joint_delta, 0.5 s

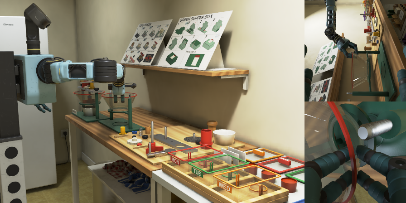R joints 96 71 -100 128 -88 45 -5, 452 -120 168, 33 57 -75, -37 -65 -66, 0, tips 18 -6 130, 19 6 131, -19 5 130, -19 -7 130. L joints 71 129 -128 130 -13 76 39, 164 236 155, 21 -98 3, 3 -3 -100, 112, tips 19 66 131, 19 -66 131, -19 -66 131, -19 66 131. Torso joints 718. Base. Camera -420 -1678 448, 57 81 -16, 82 -57 -1

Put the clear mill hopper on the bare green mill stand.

R492499495500490492502501t501530479i500458463m500461466r500541461
